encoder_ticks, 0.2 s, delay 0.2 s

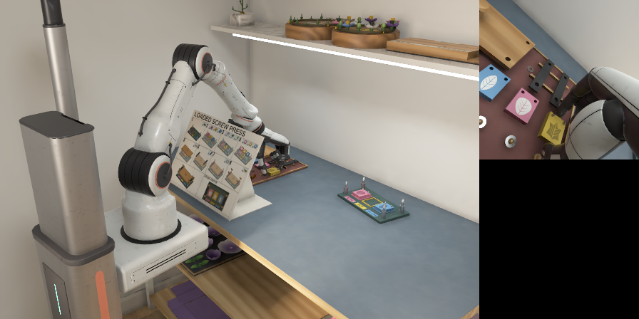R joints -16 39 93 -63 28 64, 753 138 28, -1 -11 -99, 99 -17 1, 33, tips 21 29 176, 22 104 178, 9 62 105, -14 57 94, -31 55 84. Torso joints 517. Base. Camera -599 -997 799, 66 64 -38, 70 -72 -1
1861,2493,3109,1336,2372,2771,33,21,29,176,22,104,178,9,62,105,-14,57,94,-31,55,84,517,0,0,2048

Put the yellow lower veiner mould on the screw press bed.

1861,2489,3112,1334,2373,2771,26,22,34,176,22,99,178,9,62,105,-14,57,94,-30,55,84,516,0,0,2048
